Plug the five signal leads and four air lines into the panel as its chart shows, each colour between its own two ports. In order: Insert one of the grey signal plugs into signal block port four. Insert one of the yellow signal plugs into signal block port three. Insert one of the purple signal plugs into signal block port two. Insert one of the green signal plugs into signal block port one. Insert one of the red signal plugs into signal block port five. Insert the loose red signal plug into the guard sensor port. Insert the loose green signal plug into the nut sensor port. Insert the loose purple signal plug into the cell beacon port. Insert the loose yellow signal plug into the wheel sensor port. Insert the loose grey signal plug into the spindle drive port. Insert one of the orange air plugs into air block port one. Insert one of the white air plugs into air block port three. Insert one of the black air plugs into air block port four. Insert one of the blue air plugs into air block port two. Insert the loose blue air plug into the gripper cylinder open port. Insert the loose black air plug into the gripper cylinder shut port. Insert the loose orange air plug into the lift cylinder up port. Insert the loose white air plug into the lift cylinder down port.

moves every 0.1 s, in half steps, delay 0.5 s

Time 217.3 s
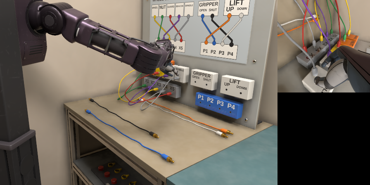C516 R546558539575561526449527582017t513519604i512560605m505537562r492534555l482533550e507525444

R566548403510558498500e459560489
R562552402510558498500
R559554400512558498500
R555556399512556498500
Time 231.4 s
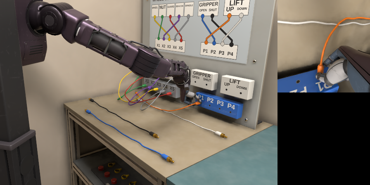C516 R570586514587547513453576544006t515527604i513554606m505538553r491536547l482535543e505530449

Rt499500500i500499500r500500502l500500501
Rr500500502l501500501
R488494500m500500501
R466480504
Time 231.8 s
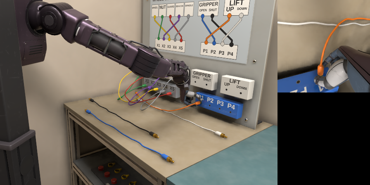C516 R570587514587547513453576544017t514519604i513560605m505536558r491534552l482533547e505530449

R452464502504506499500l500500501
R459446497512522498500
R478444492520538496500l500499501
R504458487526550495500
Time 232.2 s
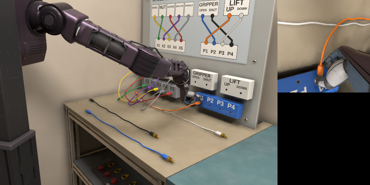C516 R569586514587547513453576544017t513519604i513560605m505537562r492534555l482533549e505530449

R521478480530556495500
R529492470532558494500e479542496
R530498462532558494500e477546494
R528502452532558494500e472548493
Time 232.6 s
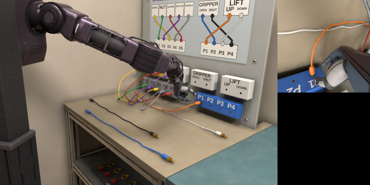C516 R562577514589545504460573555016t513519604i513560605m505536562r492534556l482533550e507525443

R527506446531556492500
R526510439533556492500
R522514431533556490500
R519516424533556490500
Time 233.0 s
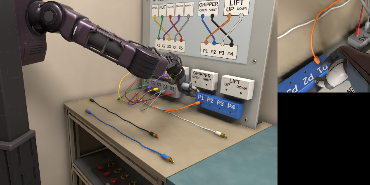C516 R568575507587545478490559580016t513519604i513560605m505536562r492534556l482533550e503532441

R518518418533556490500
R515520412533556490500
R512524408533556490500
R509528401532556488500
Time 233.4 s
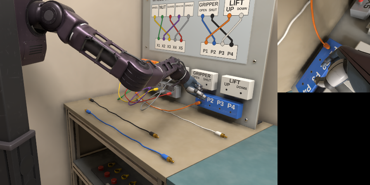C516 R573577494576548457525539588016t513519604i513560605m505536562r492534556l482533550e497541439

R508532405530550488500
R505534424523536492500
R503530449513524496500
R500518476
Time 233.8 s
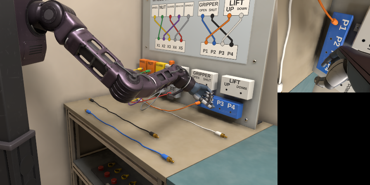C516 R576581476559557443560517578016t513519604i513560605m505536562r492534556l482533550e489549437

hold
hold
hold
hold
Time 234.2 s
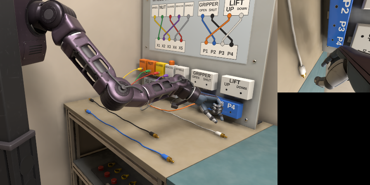C516 R577588460546564438580501560016t513519604i513560605m505536562r492534556l482533550e483555436

hold
R498498502
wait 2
R500512502
R502524502502502500500
R504530501
R502528502
R502524498
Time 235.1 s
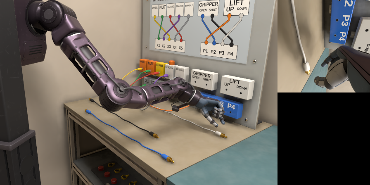C516 R577589460545564438581501559016t513519604i513560605m505536562r492534556l482533550e483555436

R500520498500500498500
R500516498
R500514498
R500510498
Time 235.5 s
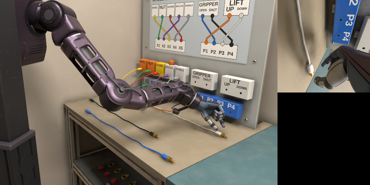C516 R578593460545565438581500559016t513519604i513560605m505536562r492534556l482533550e483556439

hold
hold
hold
Rt500504500i500495500
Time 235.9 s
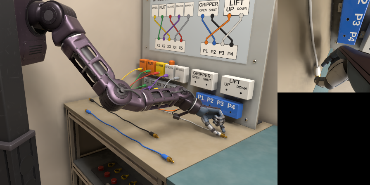C516 R579597459545564438581500558016t513519604i513560605m505536562r492534556l482533550e483557440

hold
Ri500495500
Rt500503500i500495500
Rt500503500i500495500
Rt500503500i500495500
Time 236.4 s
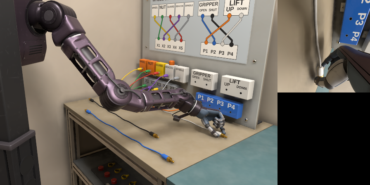C516 R579599459545564438581500558016t513519604i513560605m505536562r492534556l482533550e483557440

Rt500503500i501495500
Rt500504500i501495500
Rt500502500i501496499
Rt500508497i501491496m500500498r500500498l500500498
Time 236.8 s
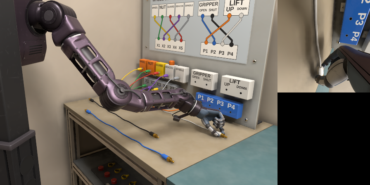C516 R579599459545564438581500558009t513524604i513553605m505536562r492534556l482533550e483557440

Rt501514495i502485493m500500497l501500498
Rt502516494r500500497
Rt502516495i503486495m500500497l501501498
Rm500500497r500500498
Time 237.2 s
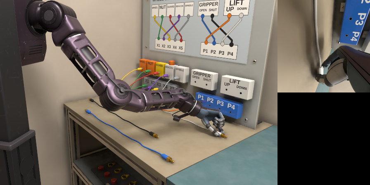C516 R579598459545564438581500559005t513526605i513550606m505536562r492534556l482533550e483557440

Rr500500498l500500498
Ri501485494m500500497r500500498l500500498
hold
Rm500500498r500500498l500500498
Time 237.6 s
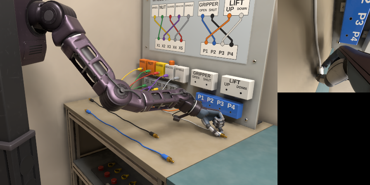C516 R579599459545564438581500558003t513526604i513548605m506537559r492534553l482533548e483557440

Rt503515495m500500498r500500498l500501498
hold
hold
Rm500501499r500501498l500501499
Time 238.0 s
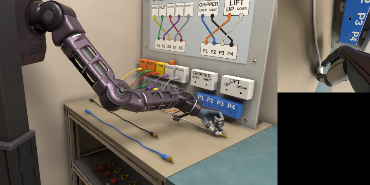C516 R579598459545564438581500558003t513527604i515549605m506537556r492534551l482533546e483557440

hold
hold
hold
R497472507496498503500
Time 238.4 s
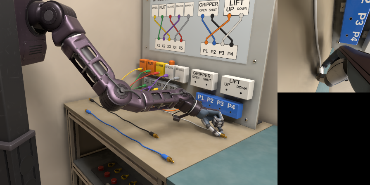C516 R579599459545564438581500558003t513527604i513548605m506537554r492534549l482534544e483557440

R493444516491492506500r500501500
R487426529480478512500
R479428542469464518500
R476438549463456521500
R477450551461454521500
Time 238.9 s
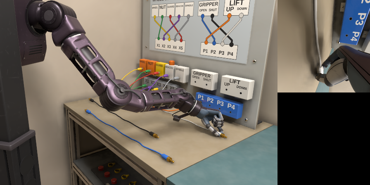C516 R579597459545564438581501559004t514527604i513548605m506538553r492534547l482535543e483556440

R478462549461452519500
R479472544462452517500
R483480540464450515500
R486486535466450512500
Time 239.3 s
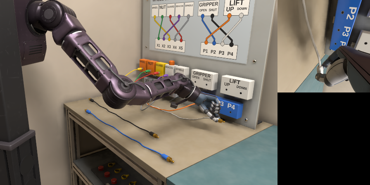C516 R576583466552557437566520572004t514527604i513548605m506538553r492535547l482535543e488550434

R489490530465448510500
R493496528465446510500
R496502525467446508500
R500506522470446505500
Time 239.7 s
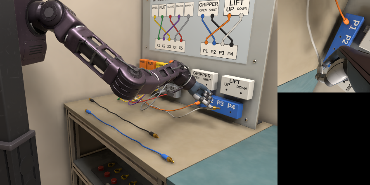C516 R572577475567547443536547581004t514527604i513548605m506538553r492535547l482535543e494541431

R505512519472444505500t501515495r499501499
R511518516472444505500
R517528517474442503500
R526536518476444502500
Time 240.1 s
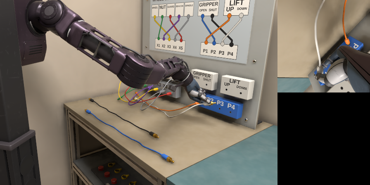C516 R572576482582540460503567574004t514527604i513548605m506538553r492535547l482535543e500531429

R534540518484458501500
R534536520490476500500
R521524517496490501500
hold
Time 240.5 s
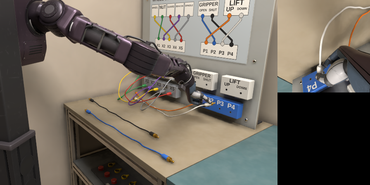C516 R574580486592537487475580555004t514527604i513548605m506538553r491536547l482535543e504523430

hold
Rt500515495
hold
hold
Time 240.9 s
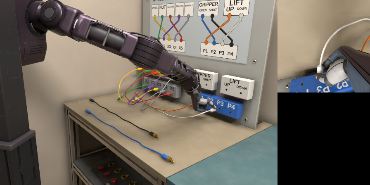C516 R581587490593537503465584542004t514527604i513548605m506538553r491536547l482535543e506523438

hold
hold
hold
hold
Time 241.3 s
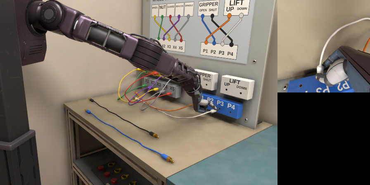C516 R581587490593538503465584542004t513527604i513548605m506538553r491536547l482535543e506523438

hold
hold
hold
hold
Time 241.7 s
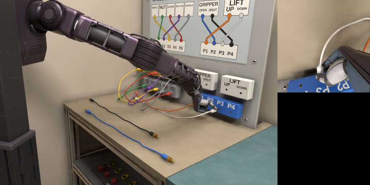C516 R581587490593538503465584542004t513527604i513548605m506538553r491536547l482535543e506523438

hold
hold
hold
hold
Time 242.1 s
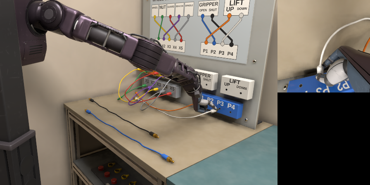C516 R581587490593538503465584542004t513527604i513548605m506538553r491536547l482535543e506523438

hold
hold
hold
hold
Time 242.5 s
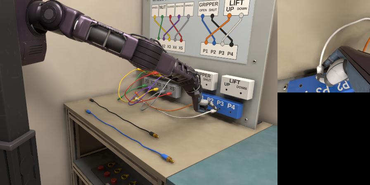C516 R581587490593538503465584542004t513527604i513548605m506538553r491536547l482535543e506523438

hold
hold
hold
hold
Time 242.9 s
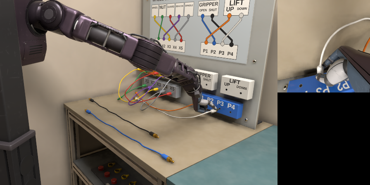C516 R581587490593538503465584542004t513527604i513548605m506538553r491536547l482535543e506523438

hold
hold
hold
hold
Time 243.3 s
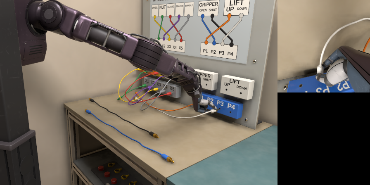C516 R581587490593538503465584542004t513527604i513548605m506538553r491536547l482535543e506523438

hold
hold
R503498504502498498500
R506498509503496495500
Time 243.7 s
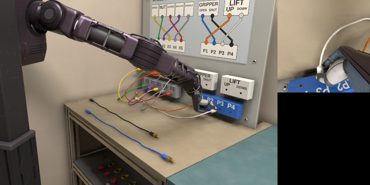C516 R581587490593538503465584542004t513527604i513548605m506538553r491536547l482535543e506523438

R508498509
R506498509
R505498507
R505500507
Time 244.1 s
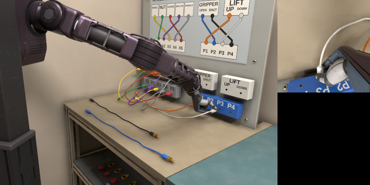C516 R581587490593537503465584542004t513527604i513548605m506538553r491536547l482535543e506524439

hold
hold
hold
hold
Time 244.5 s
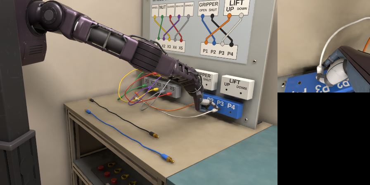C516 R583587492593536505466584542004t513527604i513548605m506538553r491536547l482535543e506525440

hold
R503496504
R507496507t501523490i504478489
R512496508t502527488i505474486
R512496510t502528487i505473485
Ri505472485
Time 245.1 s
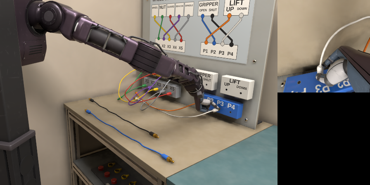C516 R584587493593536505466584542004t513527604i513548605m506538553r491536547l482535543e506526441

hold
hold
R505496505
R507496507
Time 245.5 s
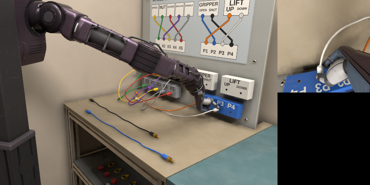C516 R585587493593536505465584542003t513528604i514548605m506538553r491536547l482535543e506527444

R510496508
R514496510
R516496511
R517496513
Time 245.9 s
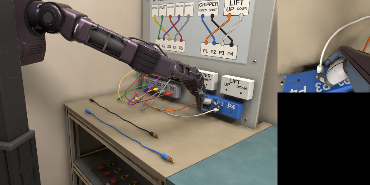C516 R585587493593536505465584542002t513528604i514549605m506538553r491536547l482535543e506527444

Rt502525488
hold
hold
hold
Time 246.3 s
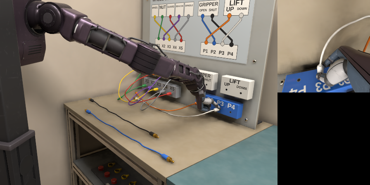C516 R586587494593536505465584542002t513529603i514549605m506538553r491536547l482535543e506528446

hold
R505496503
R498498500
R494498499
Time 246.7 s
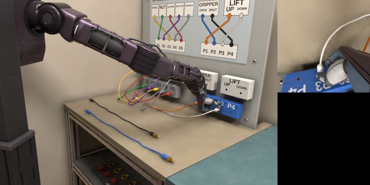C516 R586587494593536505465584542002t514529603i514549605m506538553r491536547l482535543e506528447

R489498498
R489498498t503526488
hold
hold
hold
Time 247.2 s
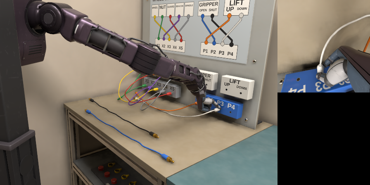C516 R586587494593536505465584542002t513528603i513549605m506538553r491536547l482535543e506527445

hold
hold
R496496499
hold
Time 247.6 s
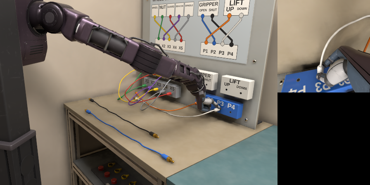C516 R586587494593536505466584542003t513528603i513549605m506538553r491536547l482535543e506527443

hold
hold
Rt504523490i505475488
R494498499t502510497i502489496
R491498497t500499500i500501500
